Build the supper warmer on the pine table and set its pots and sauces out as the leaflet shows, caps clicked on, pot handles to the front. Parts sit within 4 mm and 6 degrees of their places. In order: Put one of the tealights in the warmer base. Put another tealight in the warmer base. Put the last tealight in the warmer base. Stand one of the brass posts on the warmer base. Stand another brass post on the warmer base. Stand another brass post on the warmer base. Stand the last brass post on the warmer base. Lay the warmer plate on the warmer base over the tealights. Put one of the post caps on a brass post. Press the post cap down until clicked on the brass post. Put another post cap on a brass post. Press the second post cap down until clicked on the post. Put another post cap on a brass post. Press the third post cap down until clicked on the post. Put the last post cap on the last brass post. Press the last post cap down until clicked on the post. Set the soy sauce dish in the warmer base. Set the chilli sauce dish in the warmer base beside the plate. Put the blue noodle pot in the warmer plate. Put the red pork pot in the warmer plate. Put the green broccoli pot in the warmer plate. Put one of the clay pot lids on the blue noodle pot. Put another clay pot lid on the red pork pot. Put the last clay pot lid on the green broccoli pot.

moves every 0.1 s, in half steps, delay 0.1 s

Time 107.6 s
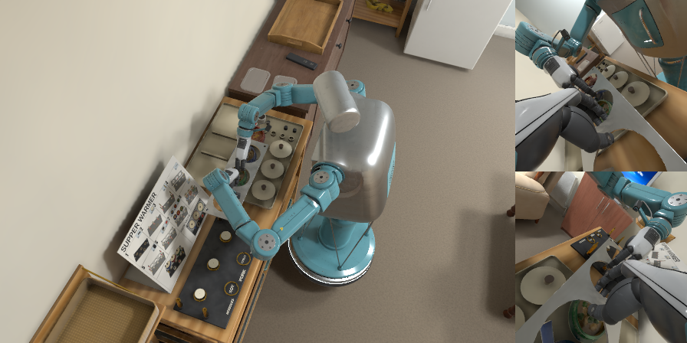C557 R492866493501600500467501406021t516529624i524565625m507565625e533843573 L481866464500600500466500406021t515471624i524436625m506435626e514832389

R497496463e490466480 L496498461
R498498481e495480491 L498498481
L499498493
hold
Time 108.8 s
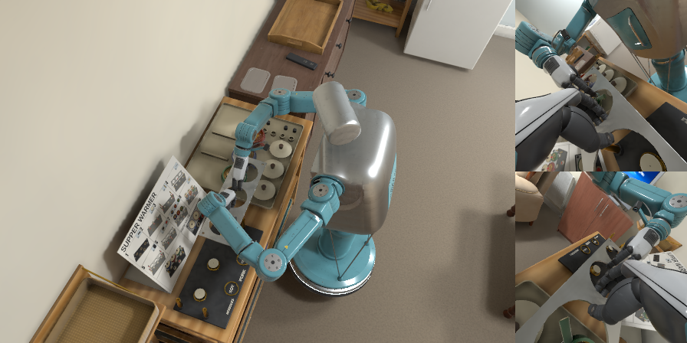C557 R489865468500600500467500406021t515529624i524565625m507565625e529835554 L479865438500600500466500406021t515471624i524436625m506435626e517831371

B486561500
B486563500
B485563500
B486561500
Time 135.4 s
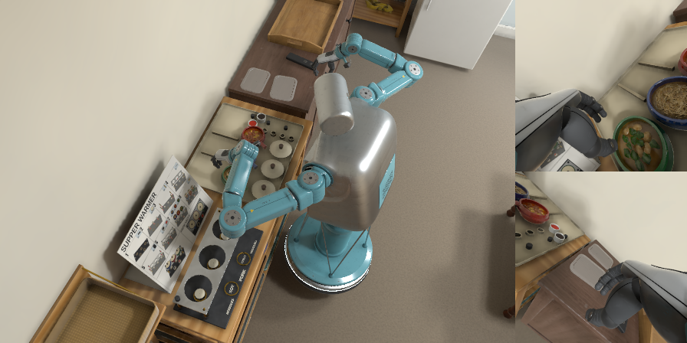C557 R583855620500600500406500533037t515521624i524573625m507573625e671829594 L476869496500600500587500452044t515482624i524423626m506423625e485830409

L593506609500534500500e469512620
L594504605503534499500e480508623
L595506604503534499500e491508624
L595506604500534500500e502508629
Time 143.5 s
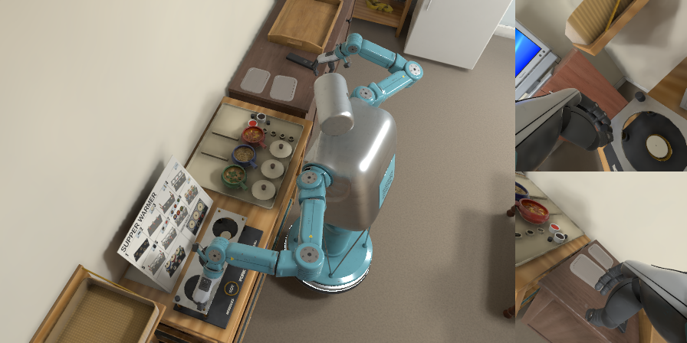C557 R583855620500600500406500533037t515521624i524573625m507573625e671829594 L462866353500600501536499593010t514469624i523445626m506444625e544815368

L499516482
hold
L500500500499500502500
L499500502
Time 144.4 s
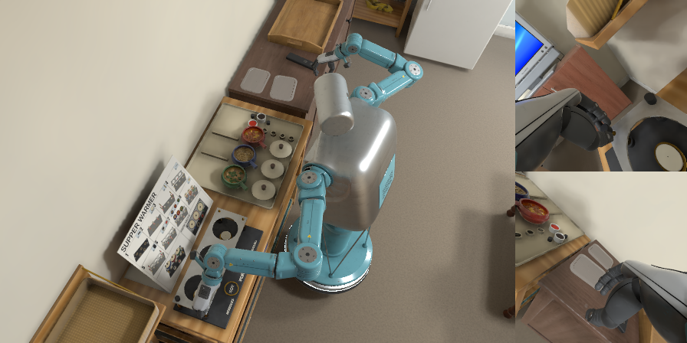C557 R583855620500600500406500533037t515521624i524573625m507573625e671829594 L461868349500600500533500594010t514469624i523445626m506444625e543815368

L500510500
L500510500
L500512500
L500512500
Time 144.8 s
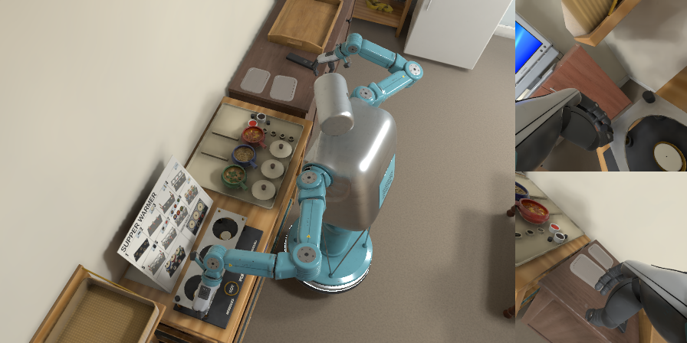C557 R583855620500600500406500533037t515521624i524573625m507573625e671829594 L461870349500600500533500594010t514469624i524445626m506444625e543815368

L500510500
L499510502
L499508502
hold
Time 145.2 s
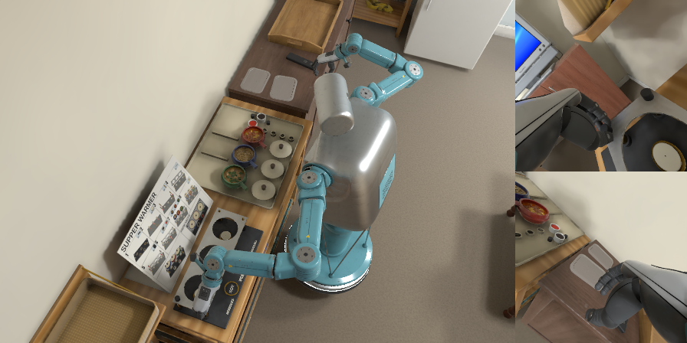C557 R583855620500600500406500533037t515521624i524573625m507573625e671829594 L461872349500600500533500594009t514469624i524445625m506444625e543815368

L500504500
L500500500
hold
hold
hold
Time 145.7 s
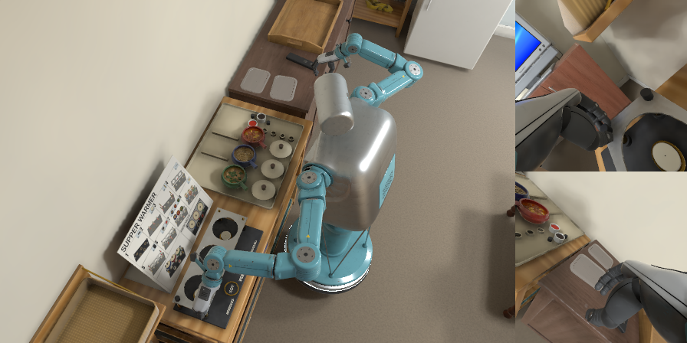C557 R583855620500600500406500533037t515521624i524573625m507573625e671829594 L461872349500600500533500594009t514469624i524445625m506443625e543815368

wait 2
Lt501493498i499505498m500502499
Lt501500500i500501500m500501500
Lt500501500i500499500m500499500
Lt500501500i500498500m500498500
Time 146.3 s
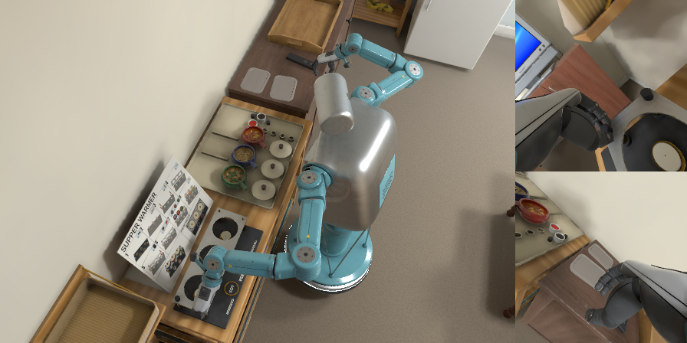C557 R583855620500600500406500533037t515521624i524573625m507573625e671829594 L461872349500600500533500594011t514470624i524444626m506443626e543815368

Lt500502500i499498500m500497500
Lt500503500i500497500m500497500
Lt500508500i500488500m500489500
Lt501506500
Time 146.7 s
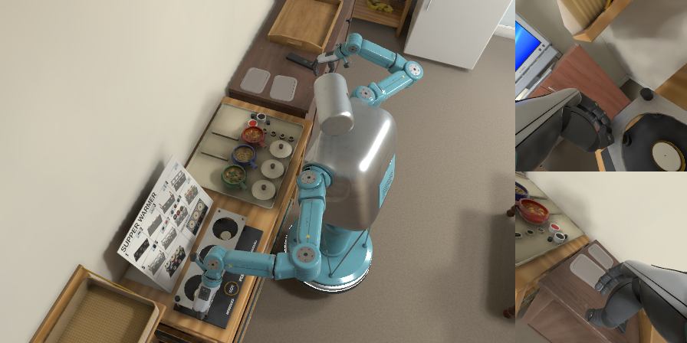C557 R583855620500600500406500533037t515521624i524573625m507573625e671829594 L461873350500600500533500594017t514472625i524441626m506440626e543815368

Lt501502500
Lm500498500
hold
hold
L500496500
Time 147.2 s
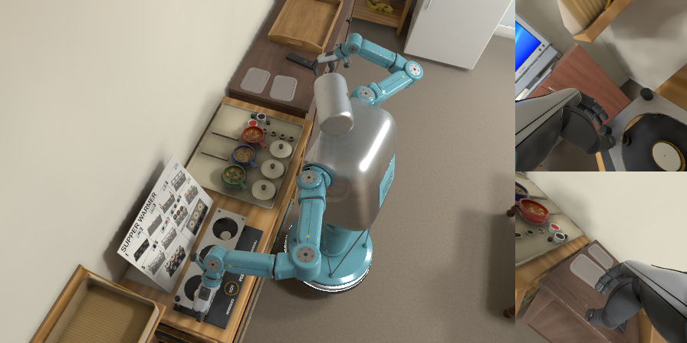C557 R583855620500600500406500533037t515521624i524573625m507573625e671829594 L461872349500600500533500594030t515476625i524431626m506431626e543815368

L500488500
L501482498
L501480498
L498480495
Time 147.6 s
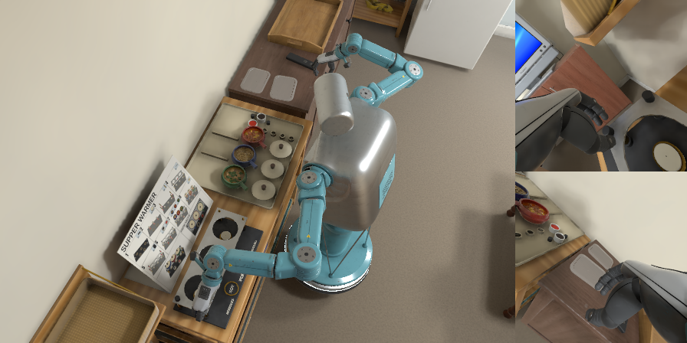C557 R583855620500600500406500533037t515521624i524573625m507573625e671829594 L461870349500600500533500594030t515476625i524431626m506431625e543815368

L496484489
L495492482
L494498475
L493502477
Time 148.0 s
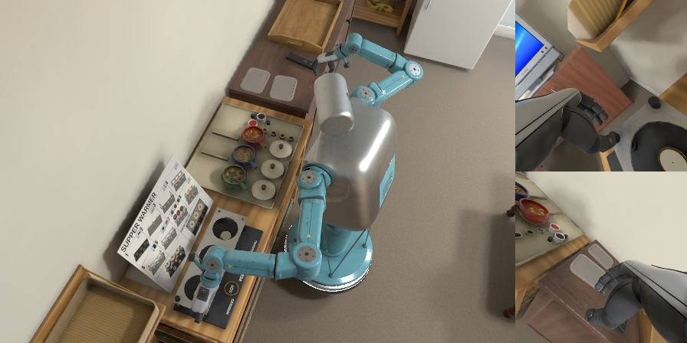C557 R583855620500600500406500533037t515521624i524573625m507573625e671829594 L461867347500600500533500594030t515476625i524431626m506431625e543815368

L494506484
L497510492
L499514497
L500516500
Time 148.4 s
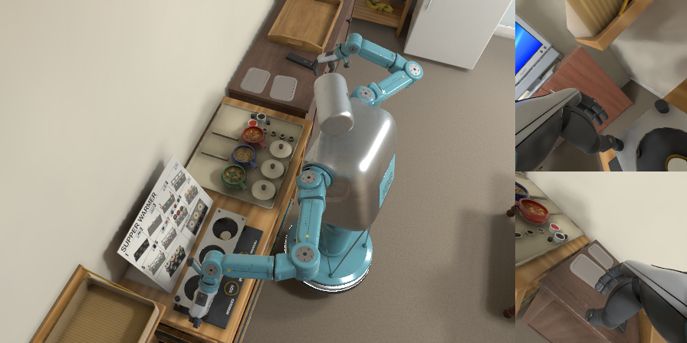C557 R583855620500600500406500533037t515521624i524573625m507573625e671829594 L460869344500600500533500594030t515476625i524431626m506431625e542815368

L500524500
L500530500
L500536500
L501538498
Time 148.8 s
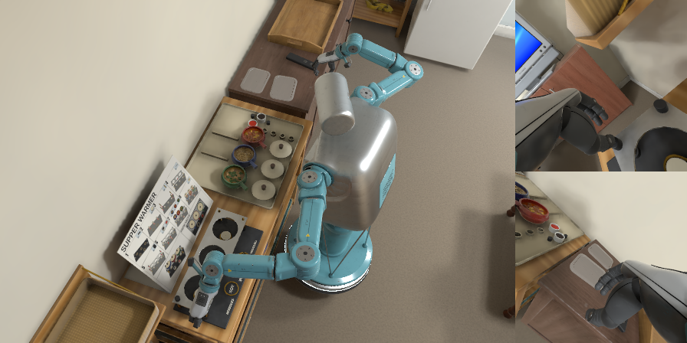C557 R583855620500600500406500533037t515521624i524573625m507573625e671829594 L460869344499600501533500594028t515474624i524431626m506431625e542815368

L499538497t500503501
L499530497
L499516497t500504502
L499498497
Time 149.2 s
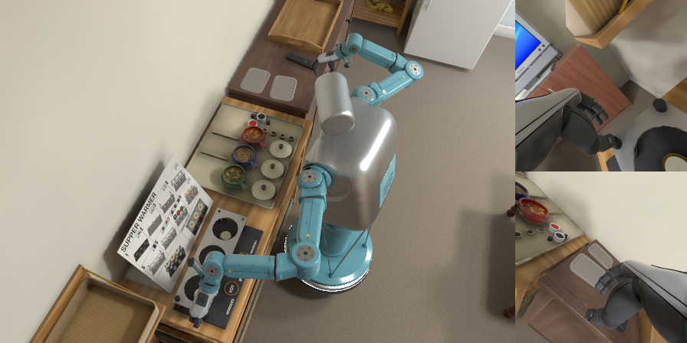C557 R583856620500600500406500533037t515521624i524573625m507573625e671829594 L460869344499600502533499594028t515473623i524431626m506431625e542815368

L499480497t500504502
L500474500t500503501
L502480501t500499500
Lt500498499
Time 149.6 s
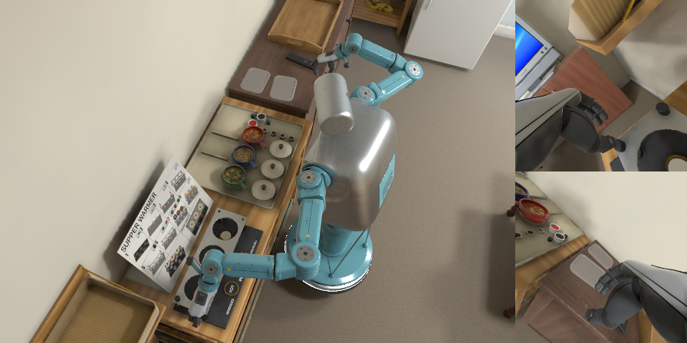C557 R583855620500600500406500533037t515521624i524573625m507573625e671829594 L460866344500600500533500594032t515478625i524431626m506431625e542814368

hold
hold
L500494500t500502500i500498500m500498500
L500486500t500507500i500493500m500492500
L500482500t500507500
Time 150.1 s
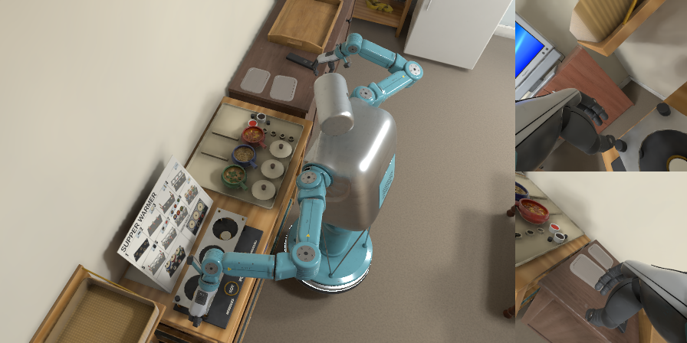C557 R583855620500600500406500533037t515521624i524573625m507573625e671829594 L460865344500600500533500594030t515475624i524431626m506431625e542814368

L500484500
L500490500
L500496500
hold
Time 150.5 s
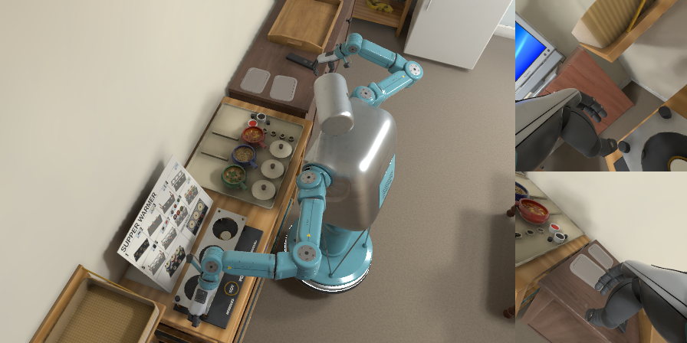C557 R583855620500600500406500533037t515521624i524573625m507573625e671829594 L460862344500600500533500594044t515482624i524424626m507423626e542814368

hold
B500499501
B497492505
B492480512
B487466520
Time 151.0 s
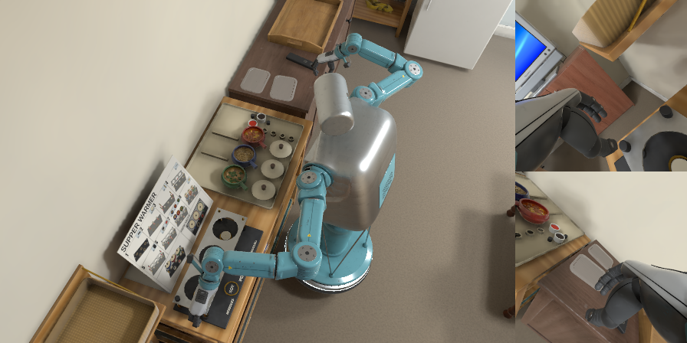C557 R582855620500600500406500533037t515521624i524573625m507573625e672829595 L461862343500600500533500595044t515482624i524424626m507423626e544814369

B483455527
B481448531
B481447532
B482450530
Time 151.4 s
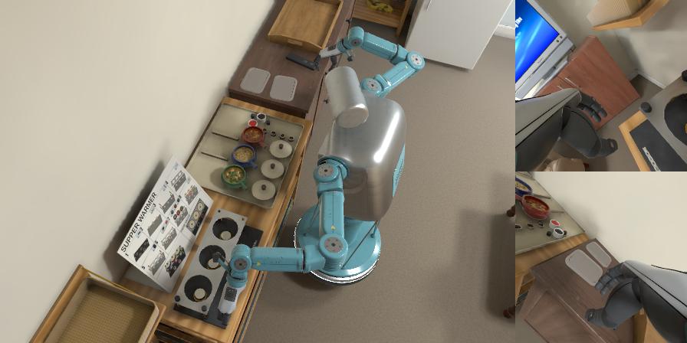C557 R587855631500600500403500526037t515521624i524573625m507573625e677829612 L487862346500600500525500597044t515482624i524424626m507423626e567814377

B485458525
B489470518
B494484510
hold
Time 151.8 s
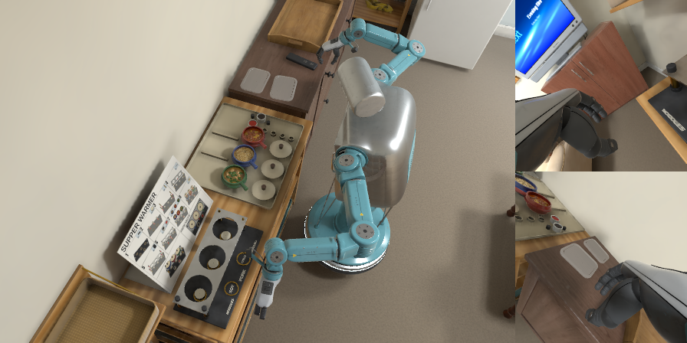C557 R590855643500600500402500518037t515521624i524573625m507573625e682829630 L513861351500600500518500598044t515482624i524424626m507423626e590814388

hold
hold
hold
hold
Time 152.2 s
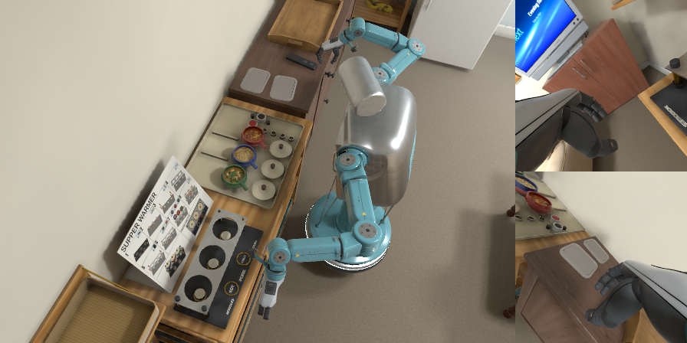C557 R590855643500600500402500517037t515521624i524573625m507573625e682829631 L514862350500600500517500598044t515482624i524424626m507423626e591814388

hold
hold
B500491500
B501478501
B502469501
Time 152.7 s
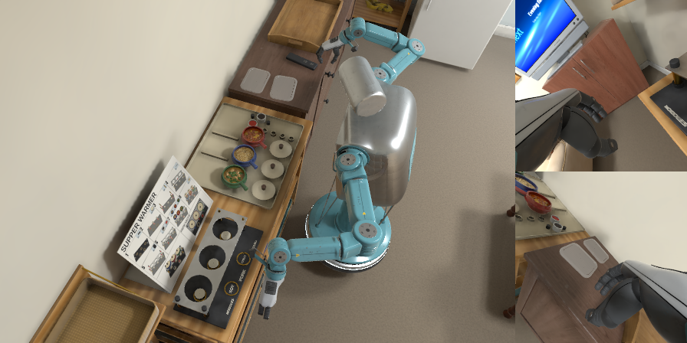C557 R590855644500600500402500517037t515521624i524573625m507573625e682829633 L514862351500600500517500598044t515482624i524424626m507423626e591814389

B501471501
B500484500
hold
hold
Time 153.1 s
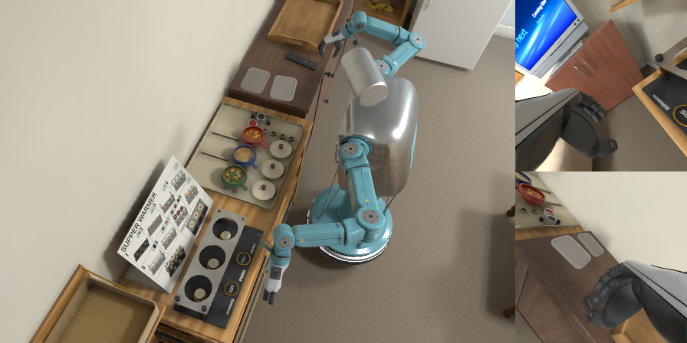C557 R594856655500600500401500517037t515521624i524573625m507573625e685829643 L518861362500600500517500599044t515482624i524424626m507423626e595814400

hold
hold
hold
hold
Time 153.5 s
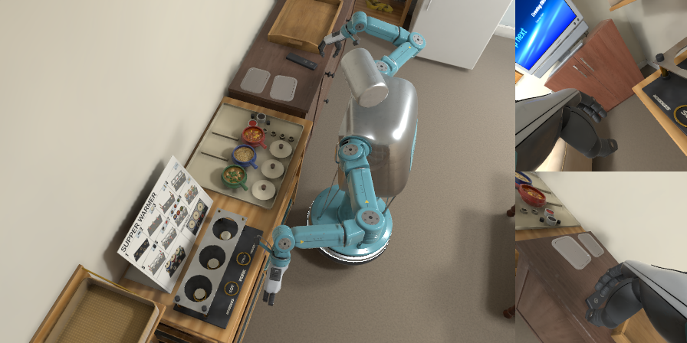C557 R593855654500600500402500517037t515521624i524573625m507573625e685829643 L518861361500600500517500599044t515482624i524424626m507423626e595814399

L498502519500508500500
L495502540500518500500
L493502567500532500500
L490504592500542500500
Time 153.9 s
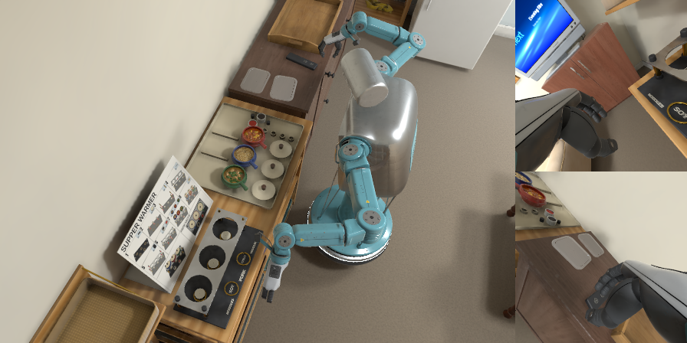C557 R593855654500600500402500517037t515521624i524573625m507573625e685829643 L517862365500600500523500597044t515482624i524424626m507423626e596813399

L486506617500554500500
L483508633503562499500e522504501
L484508640503566499500e513508500
L483508642502566501500e503508499
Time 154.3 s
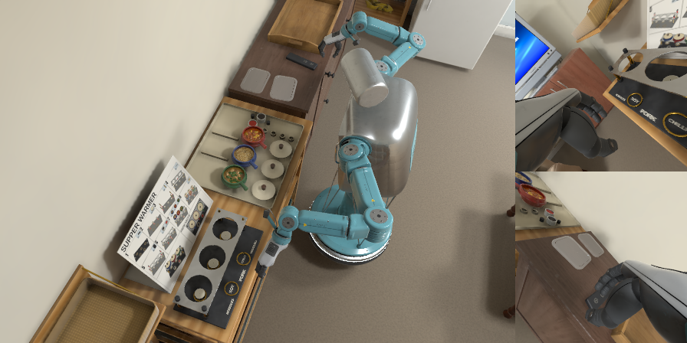C557 R593855654500600500402500517037t515521624i524573625m507573625e685829643 L514863388500600499556501583044t515482624i524424626m507423626e601813400

L482508644502566501500e490506498
L482508644503566499500e475508497
L482508644501566498500e463512494
L482508644503568499500
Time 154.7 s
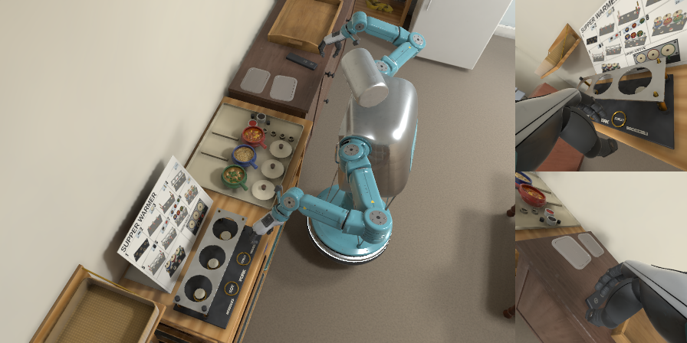C557 R593855654500600500402500517037t515521624i524573625m507573625e685829643 L510865417500600499588500548044t515482624i524424626m507423626e600814399

L482506644502566501500
L483508642502566501500
L483508642501566498500
L487508642503566499500
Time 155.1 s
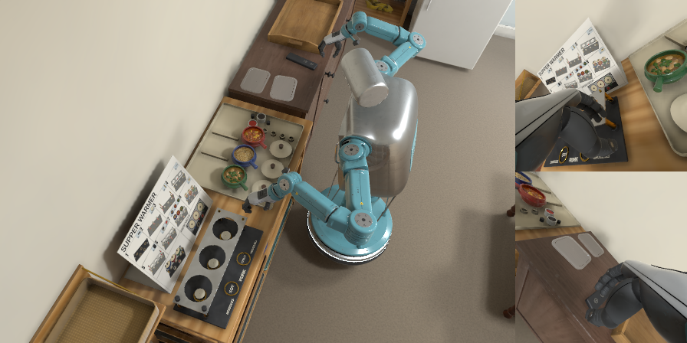C557 R593855654500600500402500517037t515521624i524573625m507573625e685829643 L507866443500600499600501508044t515482624i524424626m507423626e587817399

L496508641502566501500
L507508642502566501500
L514506641500566500500
L519508641501566498500
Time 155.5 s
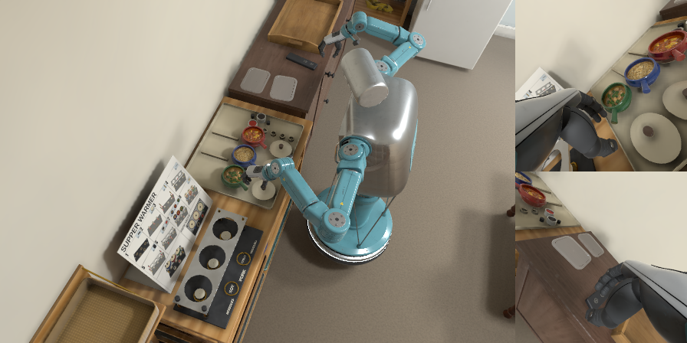C557 R593855654500600500402500517037t515521624i524573625m507573625e685829643 L505868477500600500590500456044t515482624i524424626m507423626e566822404

L521508640503566499500e398532568
L523508641502566501500e399528579
L523506641502566501500e402526593
L521508640500566500500e407528607
